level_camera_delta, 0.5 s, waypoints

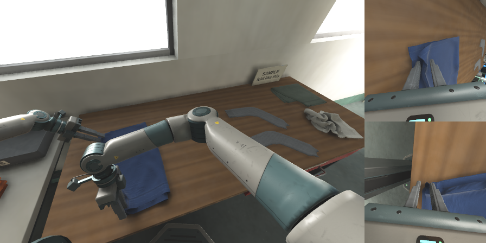R -222 603 110, 11 93 -34, -28 36 89, 28. L -451 605 452, 64 74 20, 68 -66 32, 28. Base. Head 2 46. Camera 1440, 0 72 69, 100 0 0

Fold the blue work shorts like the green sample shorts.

R504452515503501500500 L477462490499506512500 E501500
